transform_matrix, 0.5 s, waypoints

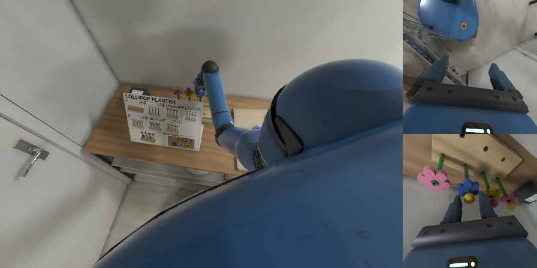R 649 -428 192, 42 -5 -91, 15 99 2, 40. L 138 215 113, 0 0 -100, 0 100 0, 94. Base. Camera 85 -39 864, 41 -29 -87, -58 -82 0
right matrix: -0.897 0.149 0.416 0.649 0.144 0.989 -0.045 -0.428 -0.418 0.019 -0.908 0.192; gripper: 0.040
left matrix: -1.000 0.001 -0.002 0.138 0.001 1.000 -0.001 0.215 0.002 -0.001 -1.000 0.113; gripper: 0.094
base: 0.000 0.000 0.000

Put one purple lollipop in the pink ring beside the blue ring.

right matrix: -0.891 0.192 0.412 0.632 0.183 0.981 -0.061 -0.434 -0.416 0.021 -0.909 0.234
left matrix: -1.000 0.001 -0.001 0.137 0.001 1.000 -0.001 0.215 0.001 -0.001 -1.000 0.113
